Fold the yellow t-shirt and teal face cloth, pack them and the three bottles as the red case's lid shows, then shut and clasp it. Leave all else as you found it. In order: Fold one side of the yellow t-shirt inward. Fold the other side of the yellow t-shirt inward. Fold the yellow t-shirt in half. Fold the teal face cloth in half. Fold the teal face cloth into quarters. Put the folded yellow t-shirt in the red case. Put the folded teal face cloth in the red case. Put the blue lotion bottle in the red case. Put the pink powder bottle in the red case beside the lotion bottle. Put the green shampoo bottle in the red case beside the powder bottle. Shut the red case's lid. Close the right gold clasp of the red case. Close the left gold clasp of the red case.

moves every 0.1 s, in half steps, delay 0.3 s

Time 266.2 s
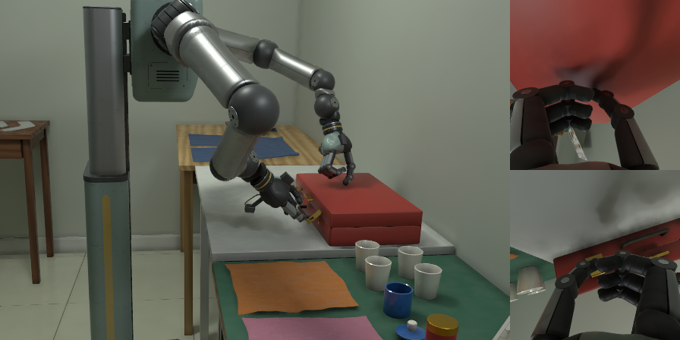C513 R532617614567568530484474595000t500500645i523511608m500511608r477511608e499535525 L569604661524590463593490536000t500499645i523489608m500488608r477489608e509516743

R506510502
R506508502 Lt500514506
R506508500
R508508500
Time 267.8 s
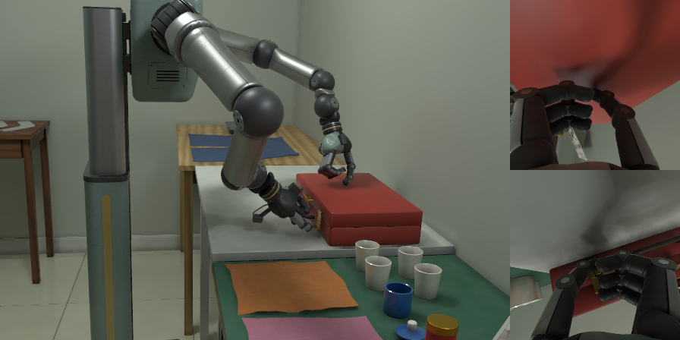C513 R538624615567568530484474595000t500501645i523511608m500511608r477511608e501536527 L569605661524590463593490536000t500500644i523489608m500488608r477489608e509516743

R512502503t500497502
R514502503 L498520502
Rt500496503
Lt500511505
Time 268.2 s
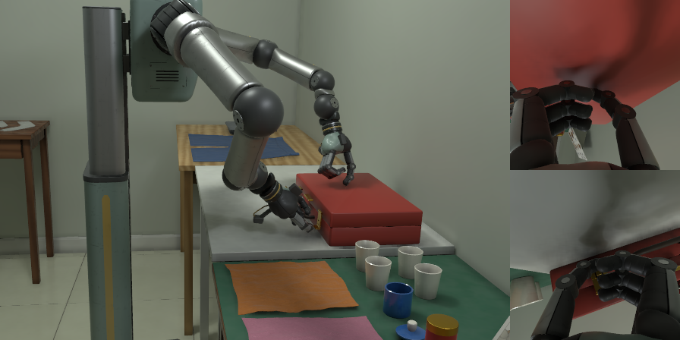C513 R538625614567568530484474595000t500502643i523511608m500511608r477511608e501536527 L569605661524590463593490536000t500501644i523489608m500488608r477489608e509516743

Rt500495504 Lt500510505
Rt500494504
Rt500493504
R516502505t500492504
R520502505t500492505 Lt500509505
R518500505t500494503
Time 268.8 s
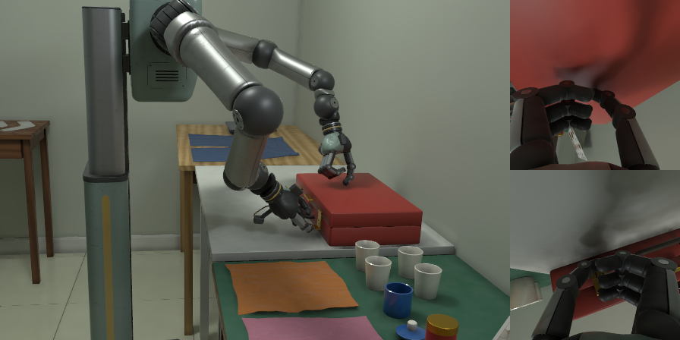C513 R538625614566568530484474595000t500503643i523511608m500511608r477511608e501536527 L569605661524590463593489536000t500500644i523489608m500488608r477489608e509516743

R518498503
R520500503t500494503
R522498503
R524498505t500493504 Lt500508505
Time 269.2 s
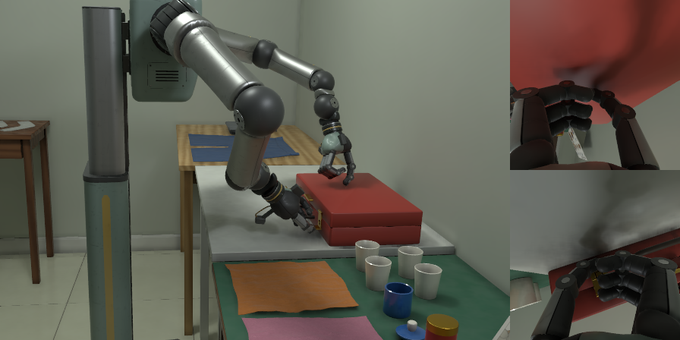C513 R539625615566569530484474595000t500501644i523511608m500511608r477511608e502536527 L569605661525590463593489536000t500500644i523489608m500488608r477489608e509516743

R524498505
Lt500508505
R522498505t500493505
R524498505 Lt500507505
